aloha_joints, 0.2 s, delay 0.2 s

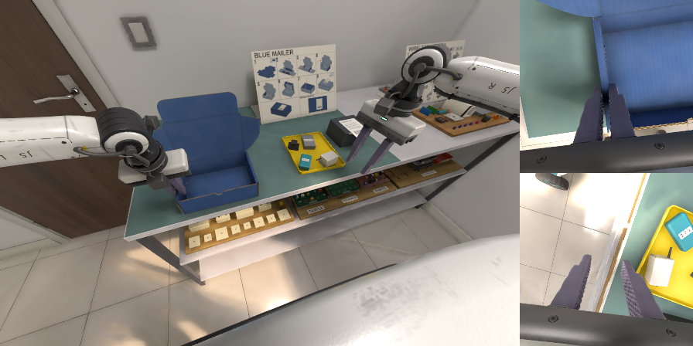R joints 106 79 -102 104 -81 91 -75, 400 -411 958, -1 9 -100, 99 17 1, 45. L joints 104 30 -111 105 -97 69 76, 496 115 911, 27 0 -96, -1 -100 0, 9. Torso joints 358. Base. Head -17 49. Camera 140 -23 1325, 64 -20 -75, -30 -95 0
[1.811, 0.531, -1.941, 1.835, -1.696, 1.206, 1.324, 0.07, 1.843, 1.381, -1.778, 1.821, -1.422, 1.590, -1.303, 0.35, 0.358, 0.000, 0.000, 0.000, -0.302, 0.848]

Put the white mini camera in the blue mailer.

[1.813, 0.533, -1.940, 1.839, -1.697, 1.207, 1.327, 0.05, 1.845, 1.382, -1.778, 1.824, -1.422, 1.591, -1.301, 0.35, 0.358, 0.085, 0.000, 0.001, -0.300, 0.849]
